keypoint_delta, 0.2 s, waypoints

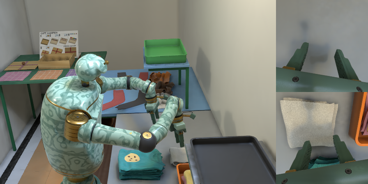R 171 911 1426, 12 99 -12, 25 -15 -96, 46. L 62 924 1709, 17 99 -1, -32 4 -95, 55. Base. Camera 1027, -2 40 92, 100 5 0

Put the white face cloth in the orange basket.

R509508532500501497490500495 L493501509497501503502499501 B500500500
